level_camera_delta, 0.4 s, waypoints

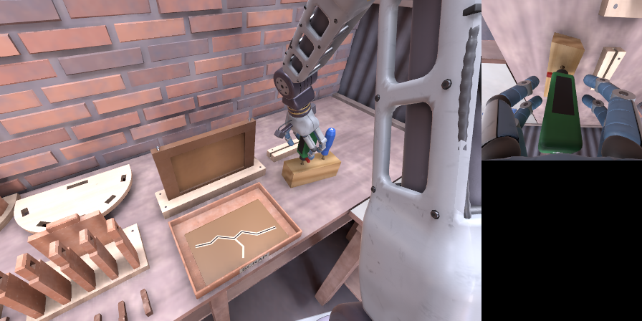R 205 425 559, 31 93 18, -56 2 83, 69, tips 18 -43 146, 18 42 147, -18 42 147, -18 -42 146. Base. Head -12 41. Camera 581, 0 66 75, 100 0 0

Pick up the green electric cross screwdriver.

R506495502495442508483t500510500i500491500m500490500r500508500 B500500500 E501500
